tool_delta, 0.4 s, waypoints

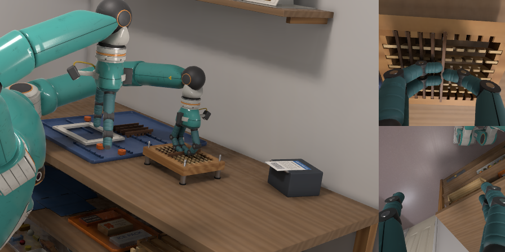R -133 368 1245, 0 100 0, -20 0 98, 126, tips 0 -75 146, 12 74 147, -12 74 147. L 51 583 1816, 0 100 0, 62 0 -78, 0, tips 0 10 129, 12 -7 130, -12 -7 130. Base. Camera 637, 3 26 96, 99 -11 0

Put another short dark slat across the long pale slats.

R500500500 L500500503500501500508t500505499i500496500m500496500 B499500500
